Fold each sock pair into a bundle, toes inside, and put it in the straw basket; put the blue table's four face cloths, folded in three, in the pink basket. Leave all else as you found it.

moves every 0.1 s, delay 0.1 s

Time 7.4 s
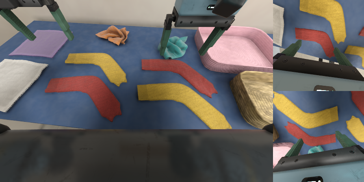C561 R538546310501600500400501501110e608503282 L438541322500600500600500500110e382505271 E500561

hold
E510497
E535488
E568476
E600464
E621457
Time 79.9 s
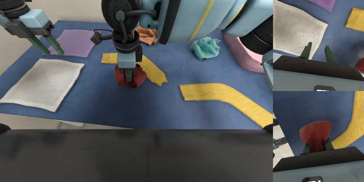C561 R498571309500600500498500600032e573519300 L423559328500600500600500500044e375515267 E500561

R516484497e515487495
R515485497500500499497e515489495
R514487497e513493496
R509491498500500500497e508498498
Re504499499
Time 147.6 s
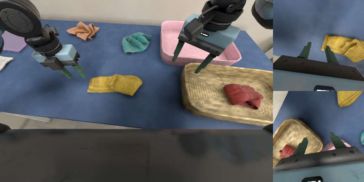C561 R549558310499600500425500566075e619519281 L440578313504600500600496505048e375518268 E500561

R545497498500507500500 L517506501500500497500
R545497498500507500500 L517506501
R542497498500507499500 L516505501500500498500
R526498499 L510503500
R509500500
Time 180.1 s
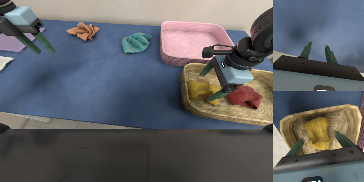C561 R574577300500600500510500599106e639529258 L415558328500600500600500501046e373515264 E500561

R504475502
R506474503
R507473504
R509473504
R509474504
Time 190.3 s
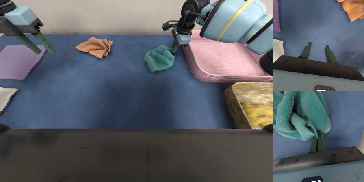C561 R558589368500599517486483598003e600534294 L415558328500600500600500501046e373515264 E500561

R491461493501501500500
R491464492501501500500
R490465492502502500500
R490464491502502501500
R489465490501501502500
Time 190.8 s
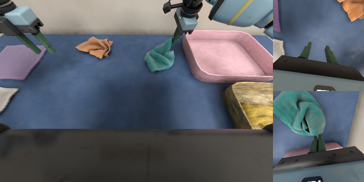C561 R552569364500598521489480597003e600526294 L415558328500600500600500501046e373515264 E500561

R489465489501501502500
R489466489501502503500
R488466488501502503500
R488466487502501503500
R487466486502501504500e500482495
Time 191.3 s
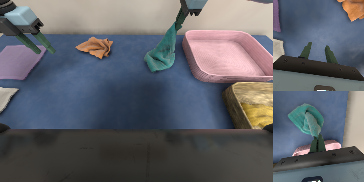C561 R546550358496597523492477597003e600518292 L415558328500600500600500501046e373515264 E500561

R487466485502501504500
R487467484501501504500
R486467484501502504500
R485469484501502503500
R485469484502501503500
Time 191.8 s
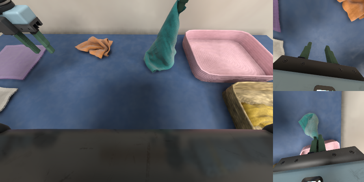C561 R539531350490596526496474596003e599508290 L415557328500600500600500501046e373514264 E500561

R485469484502501504500
R484470484502501504500
R483471483502501504500
R481472483501501504500
R481471483501501504500
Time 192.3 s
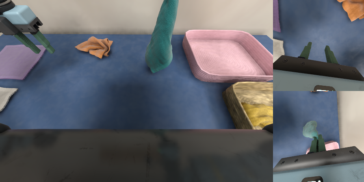C561 R530515341484594529499470596003e596501288 L415557328500600500600500501046e373514264 E500561

R480472482502500504500
R480473482502501504500
R479473481502501504500
R478474481502501504500e488482493
R478474481502500504500
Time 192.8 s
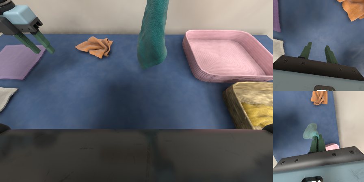C561 R519500331478592532503468595003e590493286 L415557328500600500600500501046e373514264 E500561

R479477482502500503500
R487486488501501502500
R495495496
hold
hold
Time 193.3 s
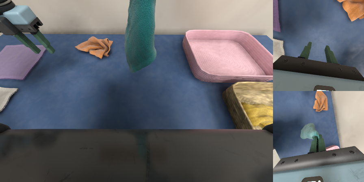C561 R512492325475591534505466594003e585487283 L415558328500600500600500500046e373514264 E500561

hold
hold
hold
hold
hold
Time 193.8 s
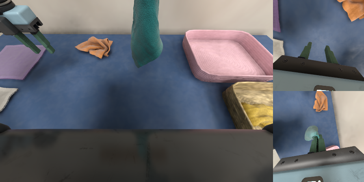C561 R512492325475591534505466594003e585487283 L415558328500600500600500501046e373514264 E500561

hold
hold
hold
hold
hold
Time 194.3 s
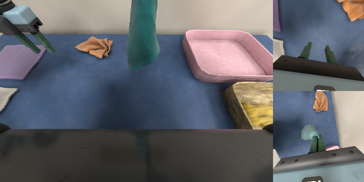C561 R512492325475591534505466594003e585487283 L415558328500600500600500501046e373514264 E500561

hold
hold
hold
hold
hold
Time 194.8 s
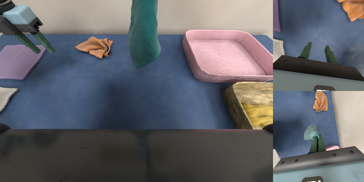C561 R512492325475591534505466594003e585487283 L415558328500600500600500501046e373514264 E500561

hold
hold
hold
hold
hold
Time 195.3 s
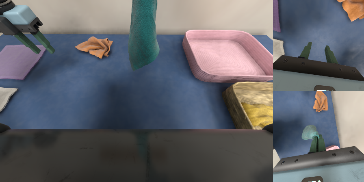C561 R512492325475591534505466594003e585487283 L415558328500600500600500501046e373514264 E500561

hold
hold
hold
hold
hold
